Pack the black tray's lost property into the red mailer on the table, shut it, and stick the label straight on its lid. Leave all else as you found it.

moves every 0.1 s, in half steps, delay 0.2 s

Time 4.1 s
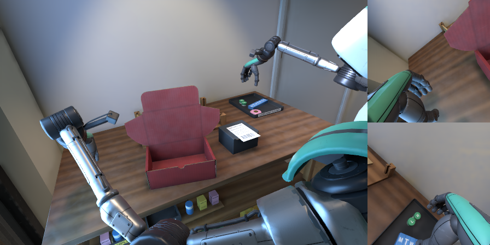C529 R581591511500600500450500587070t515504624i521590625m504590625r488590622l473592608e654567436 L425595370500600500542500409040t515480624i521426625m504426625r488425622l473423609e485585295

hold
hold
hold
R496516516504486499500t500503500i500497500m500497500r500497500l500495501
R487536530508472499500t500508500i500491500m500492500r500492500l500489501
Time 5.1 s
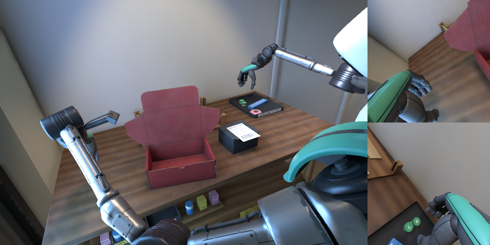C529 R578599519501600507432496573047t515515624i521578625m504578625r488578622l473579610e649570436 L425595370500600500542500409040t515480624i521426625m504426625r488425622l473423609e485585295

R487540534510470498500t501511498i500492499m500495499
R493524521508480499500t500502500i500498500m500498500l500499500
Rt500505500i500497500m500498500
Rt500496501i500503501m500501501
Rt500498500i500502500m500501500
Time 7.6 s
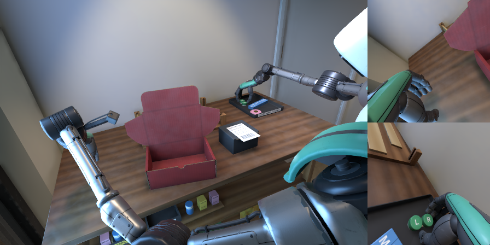C529 R578623526492600505415491552037t515521624i521574625m504574625r488575622l473576609e634576436 L425595370500600500542500409040t515480624i521426625m504426625r488425622l473423609e485585295

Rt500506499i500498500m500499500r500495500l500494500
Rt501511498i500497499m500499499r500496500l500495500
Rt501515497i500494499m500497499
R500502500t501512497
Ri500493498m500496499r500498500l500498500
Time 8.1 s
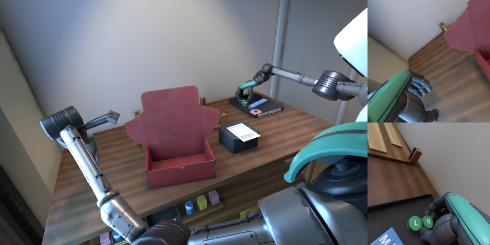C529 R578624526492600504415491552023t515529624i521568625m504568625r488565622l473567610e635576436 L425595370500600500542500409040t515480624i521426625m504426625r488425622l473423609e485585295

R500500500t501510497i499492498m500495499r500498500
R500488500t500506499i499494499m500496499l500498500
R500474500
R502462500i500495499
R502456498m501498500
R500444498t501509498i500494499m501497500r500499500l500499500
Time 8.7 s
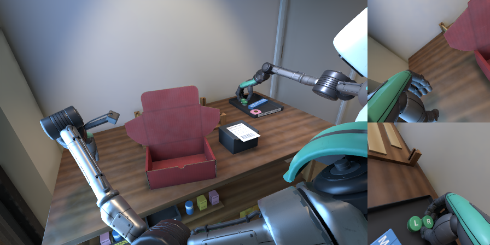C529 R578621526492600505415491552022t515529624i521567625m504567625r488562622l472564610e635575436 L425595370500600500542500409040t515480624i521426625m504426625r488425622l473423609e485585295

R500436500
R500454500
hold
hold
hold
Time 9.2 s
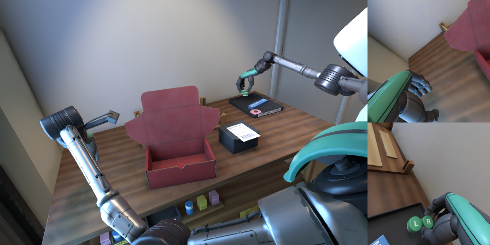C529 R578608526492600505415491552022t515529624i521566626m504567626r488562622l472563609e636570437 L425595370500600500542500409040t515480624i521426625m504426625r488425622l473423609e485585295

R490492470e545512499
R479484436
R476484415500498500500
R474478407t501511497i500493498m500496498r500499500
R471478400t502513497m500495498
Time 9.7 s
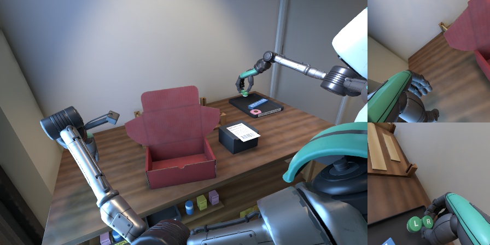C529 R576606519493600505415491552022t515529624i521566626m504567626r488562622l472563609e645573436 L425595370500600500542500409040t515480624i521426625m504426625r488425622l473423609e485586295

R467480398498498500500t502513496
R467480398498496500500i499493498
R469480398i499492498
R469484398
R469486398500498500500e515490496
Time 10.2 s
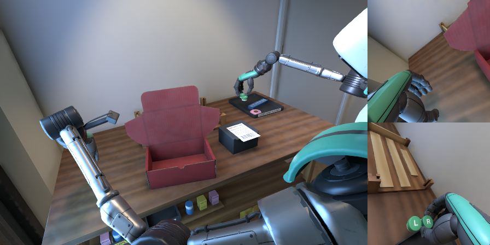C529 R568601493493600505414491550021t516530624i521566626m504567625r488561622l472563609e660575433 L425595370500600500542500409040t515480624i521426625m504426625r488425622l473423609e485586295

R467490398498496500500
R467492398
R467496398
R469496398500498500500
R469496398500496500500
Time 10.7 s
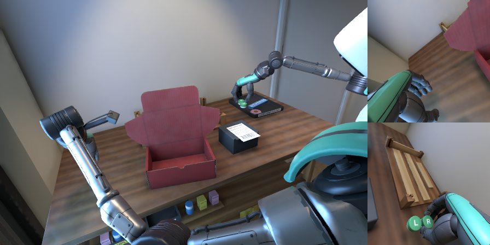C529 R559598465493600504413491549021t516530624i521566626m504567625r488561622l472563609e663574432 L425595370500600500542500409040t515480624i521426625m504426625r488425622l473423609e485585295

R469496398
R467496400
R467496400498496500500
R469496398
R469496398e438506509
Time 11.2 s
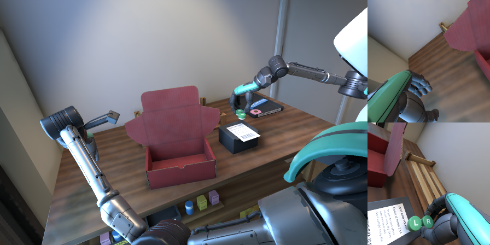C529 R550597437492600505412491547021t516530624i521566626m504567625r488561622l472563609e656577434 L425595370500600500542500409040t515480624i521426625m504426625r488425622l473423609e485585295

R467496398500498500500
R467496398500496500500
R463496399
R454496406498498500500
R439496420
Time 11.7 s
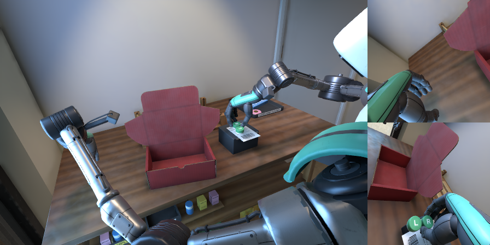C529 R542596412492600504411491545021t516530624i521566626m504567625r488561622l472563609e637579435 L425595370500600500542500409040t515480624i521426625m504426625r488425622l473423609e485585295

R420498439500498500500t500510497i499493498m500496499e401492475
R405500459500496500500t500509498i499494498e409486470
R398500478t500511497i500493498
R396500490500498502500t501512497
R396502494500498502500t501513496i500492498
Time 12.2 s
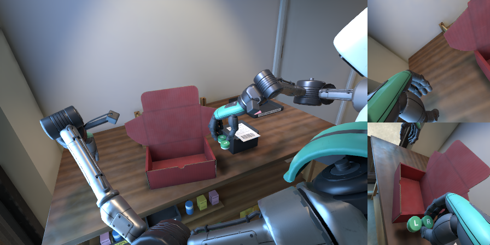C529 R522596390493600504410492543021t515530624i521566625m504567625r488561622l472563609e610578429 L425595370500600500542500409040t515480624i521426625m504426625r488425622l473423609e485585295

R394502494500496502500t501514496m500495498l500499500
R394500494
R395506496e439468452
R399520497500498502500e446450455
R419540500e461454464
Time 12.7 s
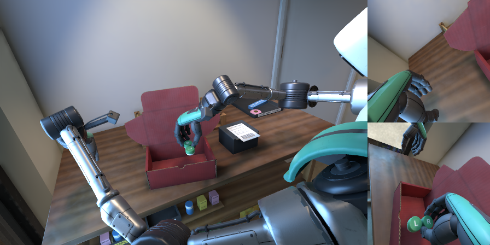C529 R493596387493600503409493541021t515530624i521566625m504566625r488561622l472562609e590575417 L425595370500600500542500409040t515480624i521426625m504426625r488425622l473423609e485585295

R453570505e482476483
R480592509501500504500e498508498
R494596513e504532501
R498578510
R501552504t500509498i499494499m501496499
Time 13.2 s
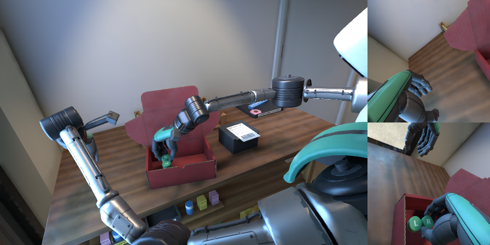C529 R476611387493600504409492540021t515530624i521566625m503566625r488561622l472562609e581567409 L425595370500600500542500409040t515480624i521426625m504426625r488425622l473423609e485586295

R502526502
R502510500
Rt501510498
hold
hold
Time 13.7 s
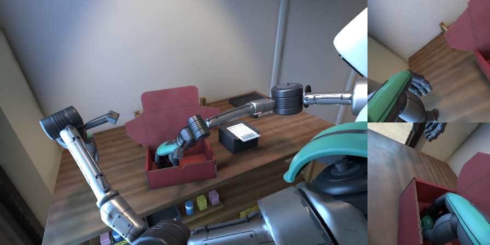C529 R476624388492600504409491540022t515529624i521566626m504567625r488561622l472562609e581573409 L425595370500600500542500409040t515480624i521426625m504426625r488425622l473423609e485585295

Rt501505499i500497499m500498499
Rt500501500i500499500m500499500
Rt500499500i500501500m500501500r500501500l500501500
Rt500498500i500502500m500502500r500502500l500502500
Rt500498500i500502500m500502500r500503500l500503500
Rt500497500i500503500m500503500r500503500l500503500
Rt500491500i500507500m500507500r500510500l501510500
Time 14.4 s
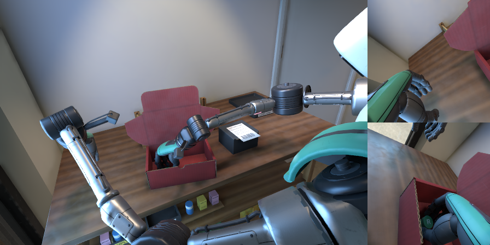C529 R476624388492600504409491540024t515528625i521568626m504568626r488561622l472563609e582573409 L425595370500600500542500409040t515480624i521426625m504426625r488425622l473423609e485585295

Rt500488500r500510500l500511500
R500500500t500488500m500503500r500510500l500510500
hold
Rt500494500
hold
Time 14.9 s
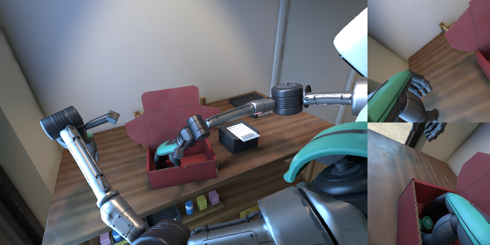C529 R476624388492600504409491540042t515517624i521575626m504575626r488575622l472577610e581573409 L425595370500600500542500409040t515480624i521426625m504426625r488425622l473423609e485585295

hold
Rt501498500
Rt501499500
Rt501500500
Rt501501500
Rt500502500
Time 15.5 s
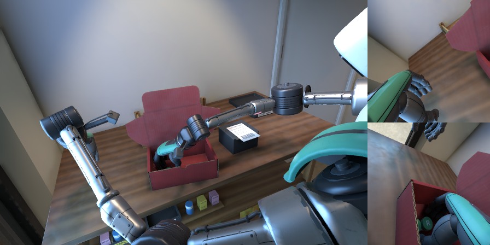C529 R476624388492600504409491540046t515514624i521575626m504575626r488576622l472578610e581573409 L425595370500600500542500409040t515480624i521426625m504426625r488425622l473423609e485585295

R500480500t500496500i500506499m500506499r500506500l500506500
R501436496t500489500i500511499m500512499r500511500l500512499
R503402492t500488500i500513500m500514500r500513500l500512499e499450508
R512392490e500428510
R531408495t500497500m500504500l500503499e516434525
R566440502498500498500e539462546
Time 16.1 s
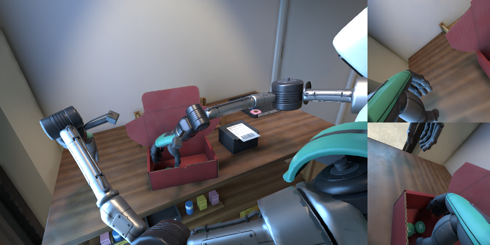C529 R476612388492600504409491540065t515506624i521586625m504586625r488587622l472589609e581567410 L425595370500600500542500409040t515480624i521426625m504426625r488425622l473423609e485585295

R594472508e561486562
R606488510
R608498510l500499500
R608502510499498496500e573518550
R608502510l501499501e576516544
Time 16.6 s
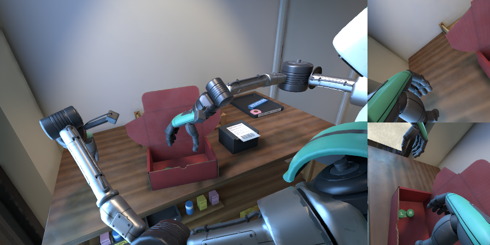C529 R494597388492600503409491540072t515503624i521590626m504590625r488590622l472592608e593558422 L425595370500600500542500409040t515480624i521426625m504426625r488425622l473423609e485585295

R607502512499500496500e581508541
R609504517e588504536
R605504526l500501500e596504531
R597506543499500496500e606506524
R583510563e611508515
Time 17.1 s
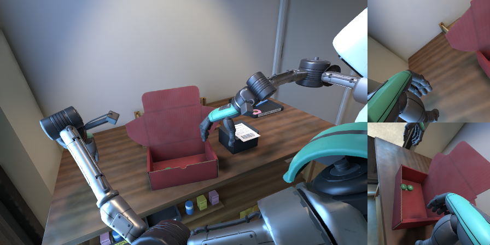C529 R524597391493600503409493540072t515503624i521590626m504590625r488590622l473591609e616560434 L425595370500600500542500409040t515480624i521426625m504426625r488425622l473423609e485586295

R571510580
R557512590
R550512597499500496500
R546512598
R546512598500500498500
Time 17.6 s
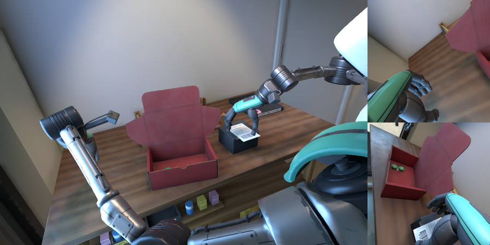C529 R545600409495600502409494540072t515503624i521590626m504590625r488590622l473591608e646563437 L425595370500600500542500409040t515480624i521426625m504426625r488425622l473423609e485585295

R546512596500500498500
R546510598500500498500e562492479
R546510598500500498500
R546510598500500498500
R546512596
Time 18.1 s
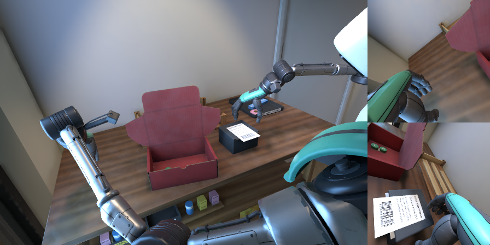C529 R557603433497600501408497540072t515503624i521590626m504590625r488590622l473591608e666563432 L425595370500600500542500409040t515480624i521426625m504426625r488425622l473423609e485585295

R546512596500500498500
R546512596
R546510596500500498500
R546510596
R546510596500500498500
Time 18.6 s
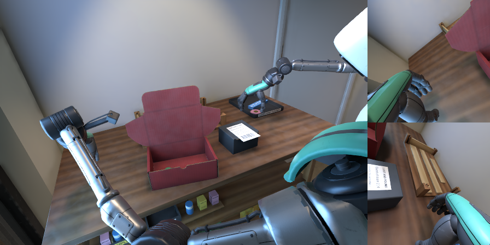C529 R571606462498600501408498539072t515503624i521590626m504590625r488590622l473591608e674563428 L425595370500600500542500409040t515480624i521426625m504426625r488425622l473423609e485585295

R546512596
R537510578e487498508
R516504539
hold
R500498498
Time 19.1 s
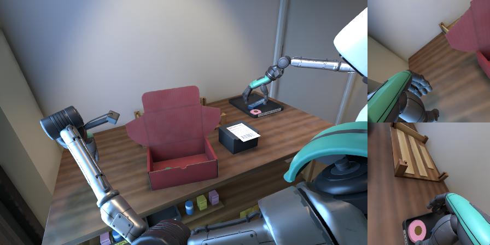C529 R583610487500600500408500539072t515503624i521590626m504590625r488590622l473591608e673564429 L425595370500600500542500409040t515480624i521426625m504426625r488425622l473423609e485585295

R502498498500500500500
hold
hold
R488506500501488504500
R478512499502476510500
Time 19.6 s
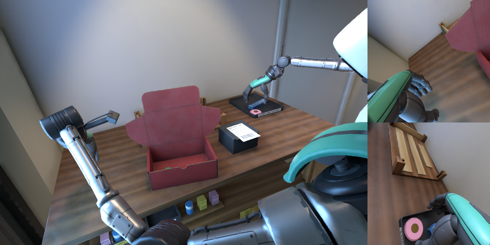C529 R583609488500600500408500539072t515503624i521590626m504590625r488590622l473591608e672563429 L425595370500600500542500409040t515480624i521426625m504426625r488425622l473423609e485586295

R474516500504470513500
R474516500504470513500
R476518500502472512500
R476520500502474512500
R484520500503482509500
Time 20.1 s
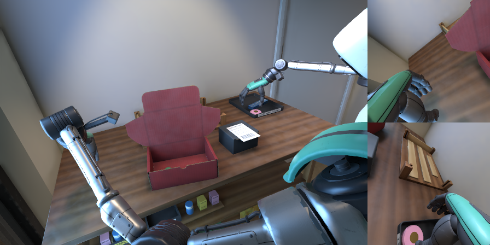C529 R578613488491600502402491520072t515503624i521590626m504590625r488590622l473591608e669566431 L425595370500600500542500409040t515480624i521426625m504426625r488425622l473423609e485586295

R494522499501490504500
R498522500
R500520500
R500512500
Rt500501500
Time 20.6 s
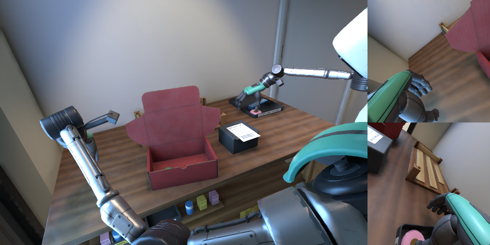C529 R574619488484599501401484505072t515503624i521590626m504590625r488590622l473591608e665570432 L425595370500600500542500409040t515480624i521426625m504426625r488425622l473423609e485586295

hold
Rt500501501
hold
R504506503
R505504505t500502500
R509504509t500501500
